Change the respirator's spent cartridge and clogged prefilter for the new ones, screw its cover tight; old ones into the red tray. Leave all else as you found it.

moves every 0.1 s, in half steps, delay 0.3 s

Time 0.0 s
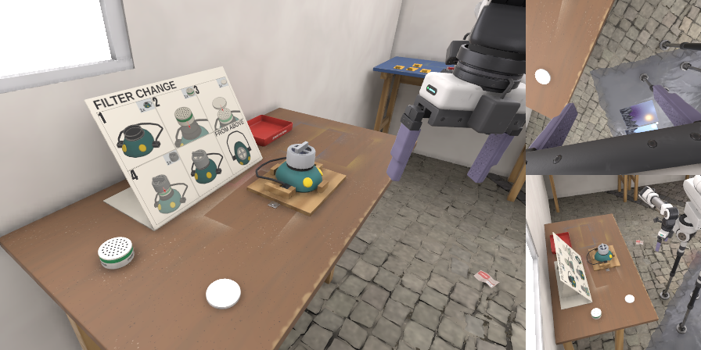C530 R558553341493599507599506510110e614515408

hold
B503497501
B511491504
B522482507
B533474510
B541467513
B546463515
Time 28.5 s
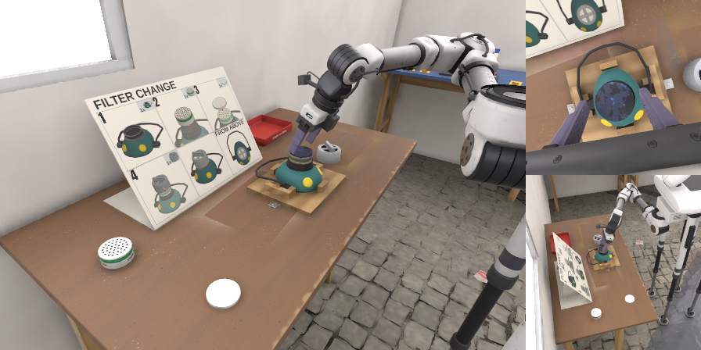C530 R527587436470592524563500578073e629531455

hold
R500500500500500500460
R500500500500500500460
R500500500500500500460
hold
R500500500500500500460
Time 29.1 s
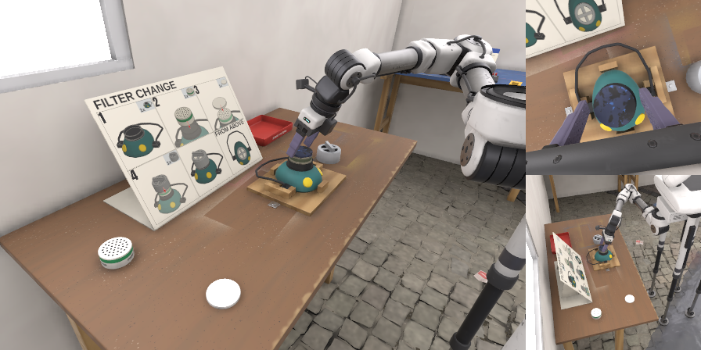C530 R527589436469592524563500578073e628532456

R500500500500500500490
R502492499500500500490
R502476499500500500490
R505466497
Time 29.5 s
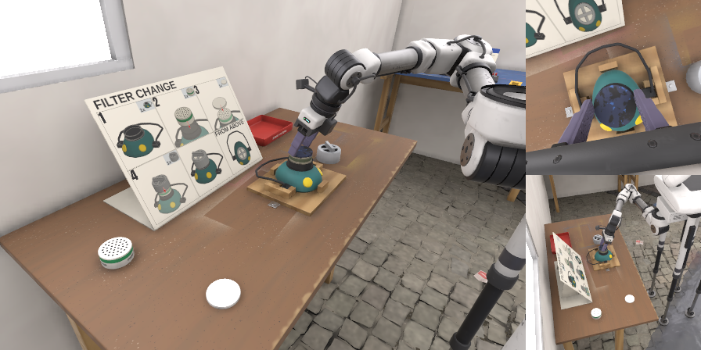C530 R527589436469592524563500578058e628532456

R508464495
R508472495
R505484497
hold
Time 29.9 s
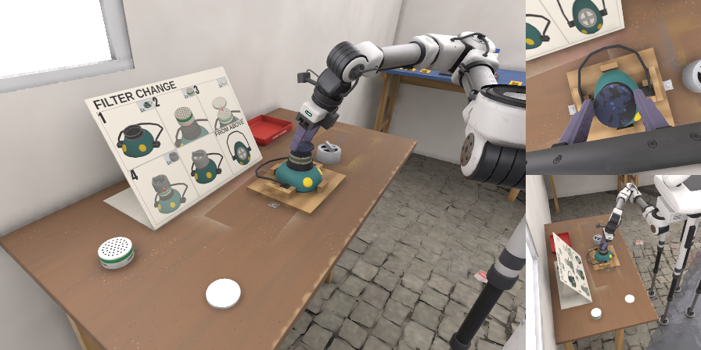C530 R527584436469592524563500578058e629531455

hold
hold
hold
hold
R493500519500502500500
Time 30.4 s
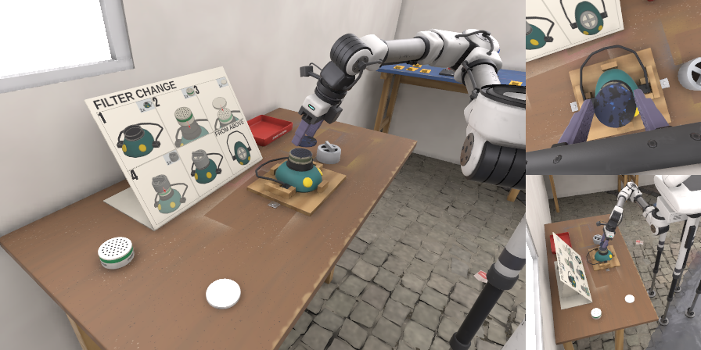C530 R528581435469592524563500578058e630529454

R486500545500504500500
R477500575500506500500
R471500598500508500500
R467500610500510500500
R467500613501510502500
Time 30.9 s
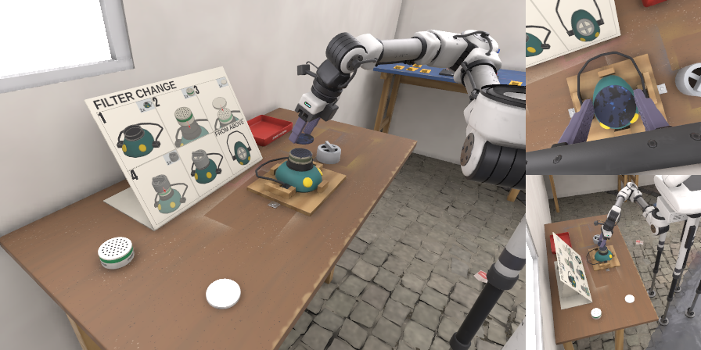C530 R526581441470592524564500577058e630530455

R467500613503510501500
R465498614503510501500
R465498614500510500500
R465498614500510500500
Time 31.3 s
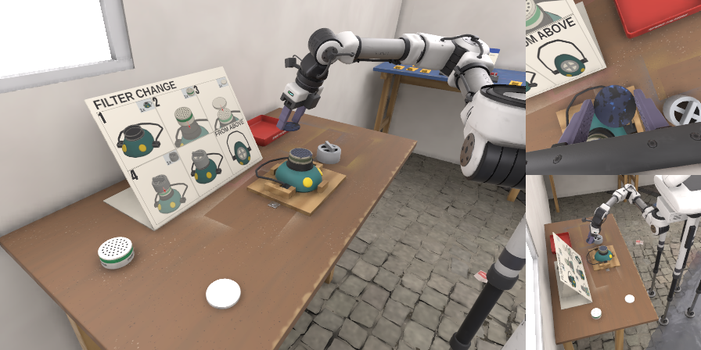C530 R520581463472592526569501573058e627532456

R464500612503510501500
R461500612503510501500
R458500611501510502500
R455500611501510502500
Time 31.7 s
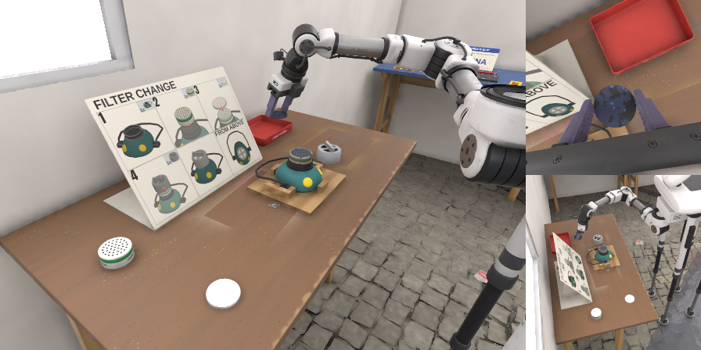C530 R513581486474593528574500568058e618535459

R449506605503510501500
R444518594503510501500
R454548568
R469576544501504502500
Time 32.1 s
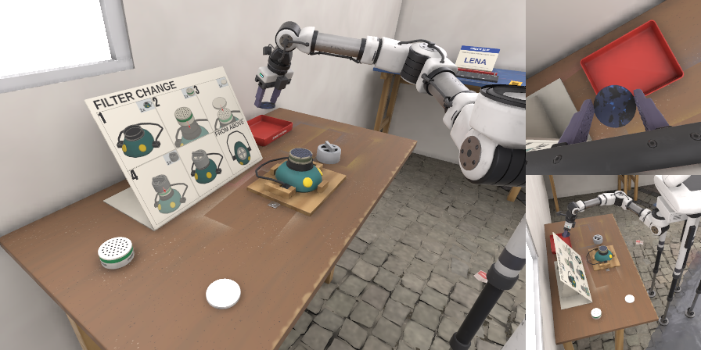C530 R505581509476592530578500562058e605537460

R484592523
R494596509
R498590501
R500578500
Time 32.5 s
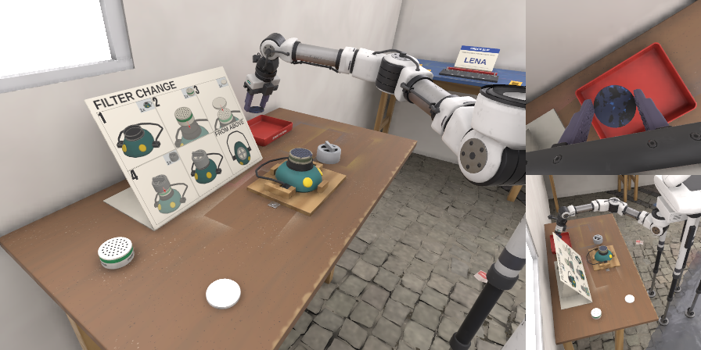C530 R497592522477592531581500559058e589544460

R500554500
R499532498
R500514500
R500506500
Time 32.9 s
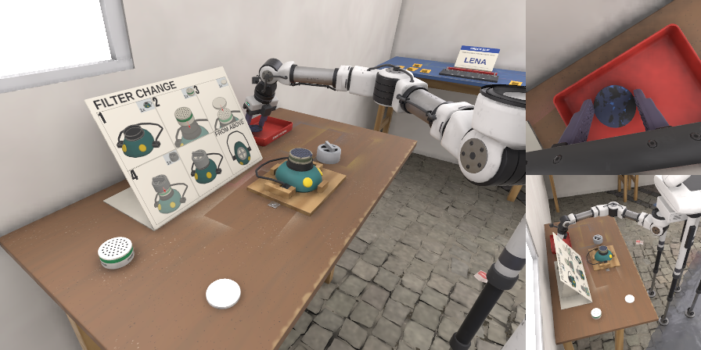C530 R496610523477592531581500559058e589553461

hold
hold
R500500500
R500498500500500500513
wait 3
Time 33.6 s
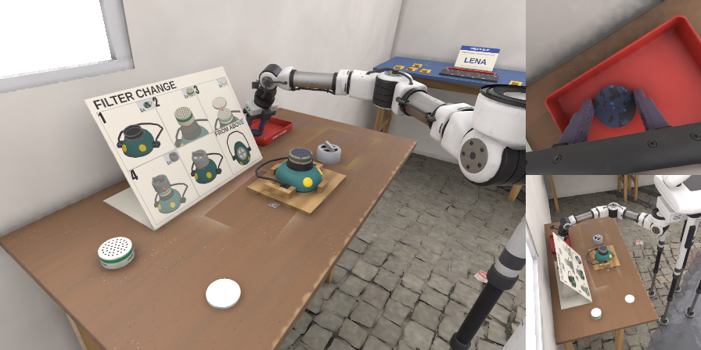C530 R496613523477592531581500559058e589555461

R500496500
R500478500
R502454499500500500519
R502422496
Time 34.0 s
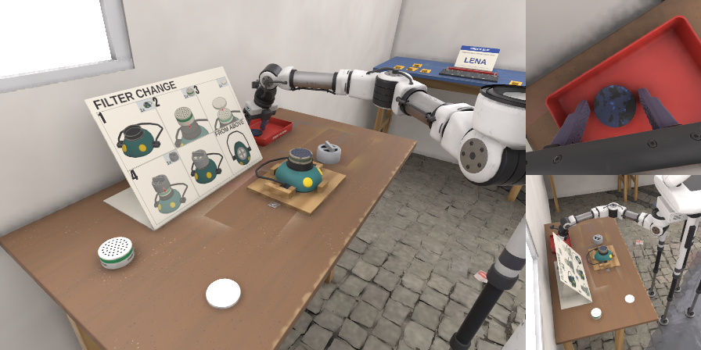C530 R496612523477592531581500559071e589555461

R504400488
R514392470500498500500
R525400450500496500500
R538420430500494500500
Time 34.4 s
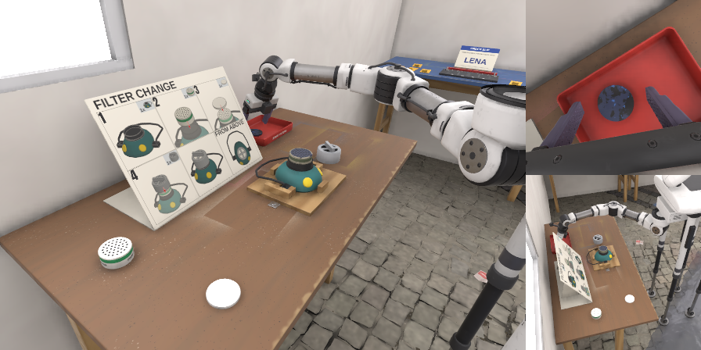C530 R497604522477592531581500559090e590550461

R543440412500492500500e575464498
R549464400499490498500e580478498
R551482395499490498500
R551494392499490498500
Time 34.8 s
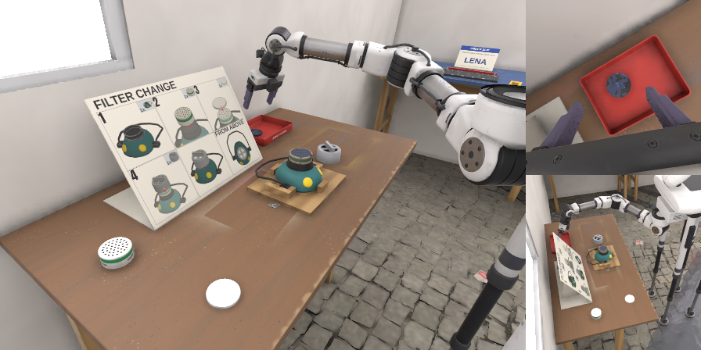C530 R501583513476592531579500561090e598539460

R552500389497490499500
R549502389497490499500
R547502390499490498500
R545502387499490498500
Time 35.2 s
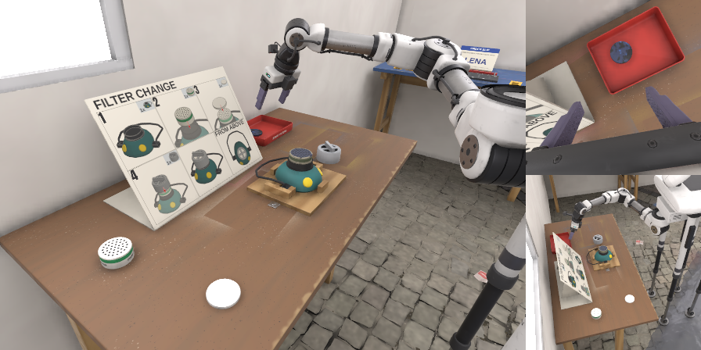C530 R511578492474592530575499566090e614534459

R542504386497492499500
R540502385498492501500
R537502385500490500500
R534502384499490498500
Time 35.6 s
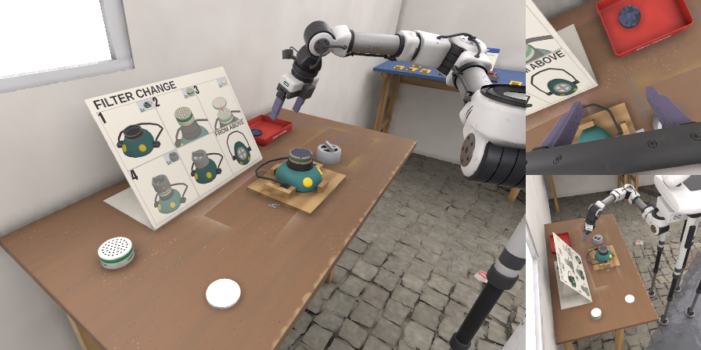C530 R520578469472592528570499571090e626532456

R530502389497490499500
R524502410497492499500
R516502434
R509502466
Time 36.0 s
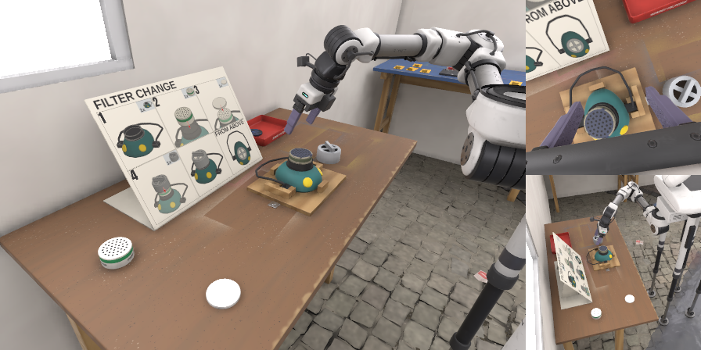C530 R528578446470592527566499575090e632529454

R501502487500498500500
hold
hold
R493518504498500501492
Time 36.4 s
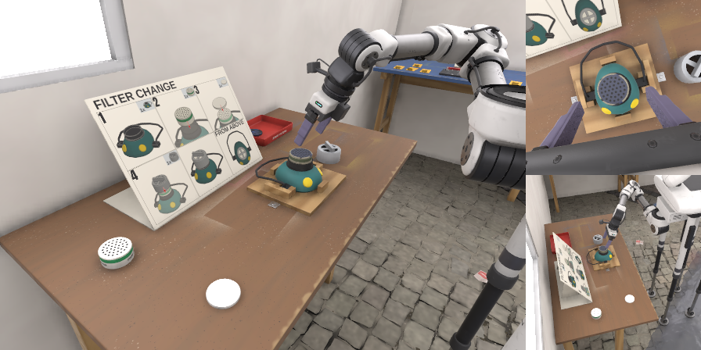C530 R532578432470592525563500577090e632526453

R485538510
R479556516
R478560517
R483550514
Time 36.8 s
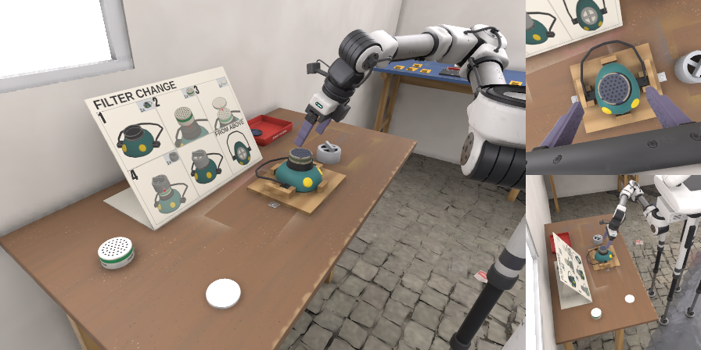C530 R531580432469592525563500578090e632527453

R488534508
R495516503500500500500
hold
hold
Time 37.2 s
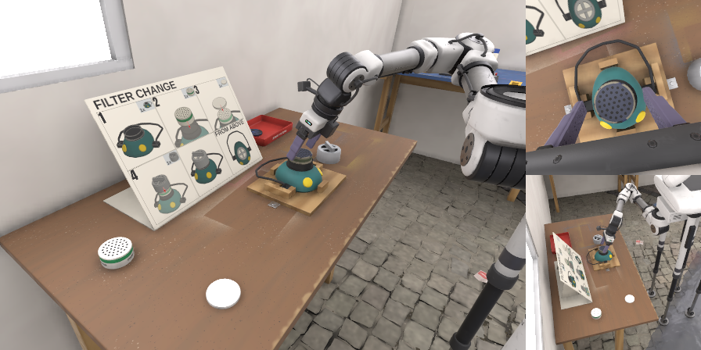C530 R527591435469592524563500578082e628531456

R500498500500500500460
R500500500500500500460
R500500500500500500460
R500500500
R500500500500500500460
R500500500500500500460
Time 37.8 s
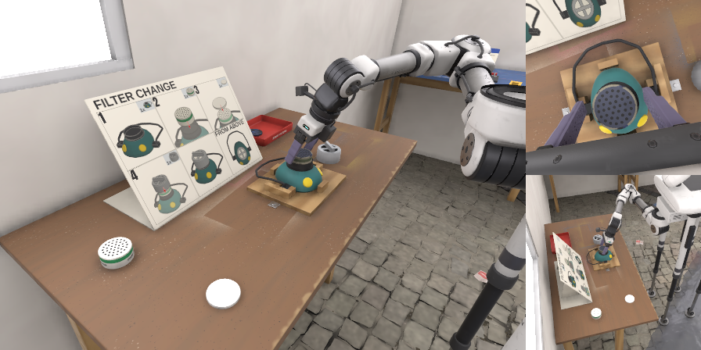C530 R527593435469592524563500578082e627532456

R500500500500500500490
R500500500500500500490
R500498500500500500490
R498486501
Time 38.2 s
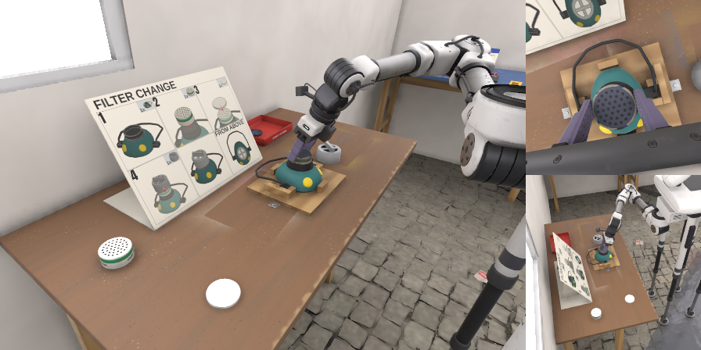C530 R527593435469592524563500578058e627532456

R498472501
R500462500
R502460499
R502474499
hold
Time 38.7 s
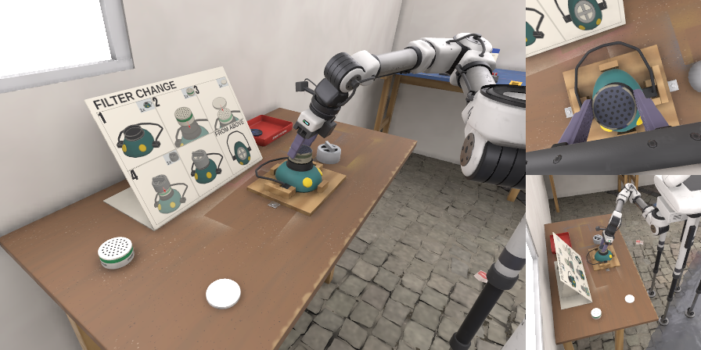C530 R526589436469592524563500578058e627531456

hold
hold
R496498519500502500500
R494498542500504500500
R490500571500508500500
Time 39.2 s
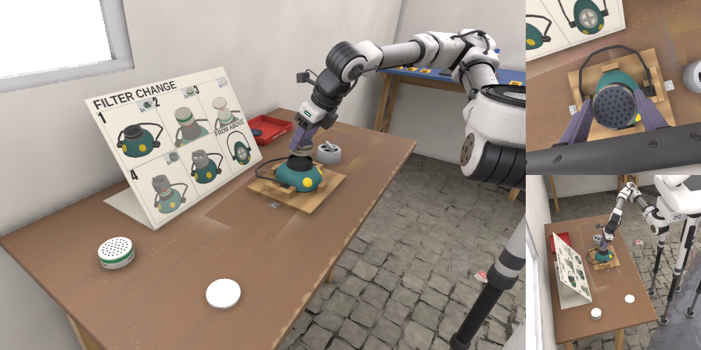C530 R527585435469592524563500578058e628529455

R485500594500510500500
R483500605500512500500
R482500608500512500500
R482500608500512500500
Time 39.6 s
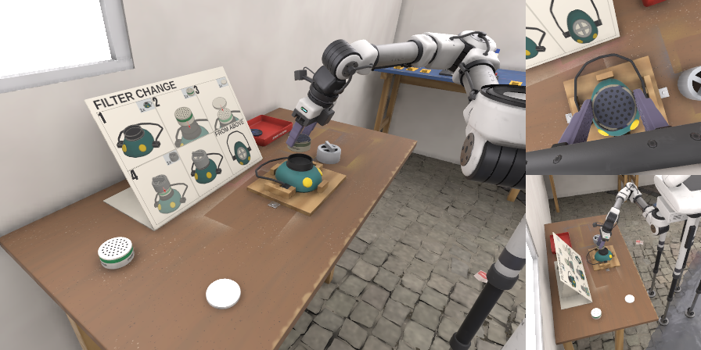C530 R525585443470592525565500576058e629530455

R482498610502512499500
R482498610502512499500
R482498610501512502500
R482500610501512502500
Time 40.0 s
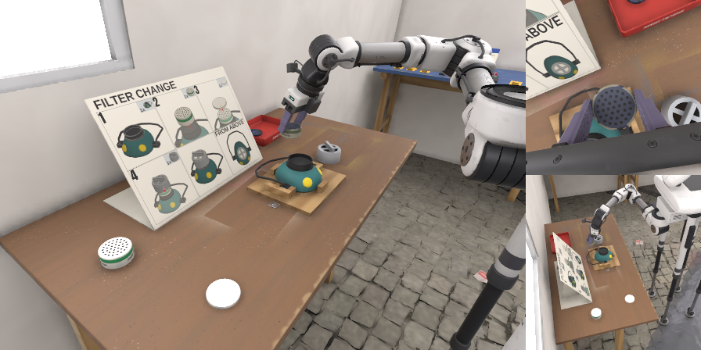C530 R522585465473592527571501571058e628533456

R480500609501512502500
R481502606503512501500
R483504605503512501500
R482508603501512502500
